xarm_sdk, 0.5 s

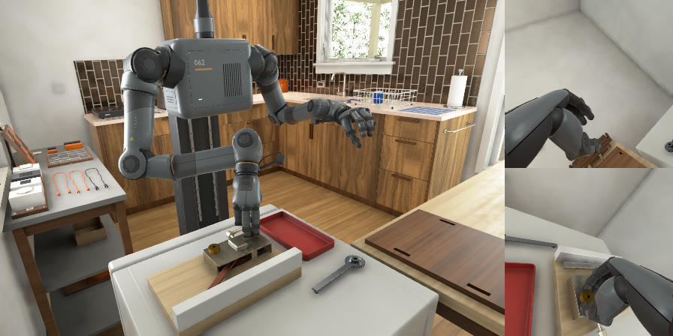R 486 -131 79, 2 1 -100, 75 -66 1, 16, tips 15 30 122, 25 63 124, 6 61 122, -13 40 63. L 508 250 253, 70 -30 -65, -60 25 -76, 36, tips 17 -21 124, 26 -73 125, 6 -73 124, -13 -40 67. Camera 1046 -506 482, -78 53 -33, 57 82 -4
right.set_servo_cartesian([485.7, -130.7, 78.5, 179.4, -1.0, 48.7])
right.set_gripper_position(138)
right.move_thumb(14.8, 30.2, 122.4)
right.move_index(25.0, 63.2, 124.0)
right.move_middle(5.6, 61.3, 122.3)
right.move_ring(-13.1, 39.9, 63.3)
left.set_servo_cartesian([508.3, 250.1, 252.6, -130.3, -0.3, -113.2])
left.set_gripper_position(317)
left.move_thumb(16.6, -20.7, 123.8)
left.move_index(25.9, -72.8, 124.9)
left.move_middle(5.6, -73.1, 124.3)
left.move_ring(-13.1, -40.3, 66.6)

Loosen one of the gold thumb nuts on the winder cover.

right.set_servo_cartesian([485.5, -131.9, 81.6, 178.7, 0.0, 108.9])
right.set_gripper_position(5)
right.move_thumb(20.8, 53.8, 113.7)
right.move_index(24.1, 50.4, 120.1)
right.move_middle(5.6, 54.0, 119.4)
right.move_ring(-13.2, 40.4, 57.9)
left.set_servo_cartesian([508.7, 249.0, 252.7, -130.4, -0.2, -113.2])
left.move_thumb(16.8, -21.3, 123.8)
left.move_index(25.9, -72.6, 124.9)
left.move_middle(5.6, -73.7, 124.3)
left.move_ring(-13.2, -40.2, 66.7)
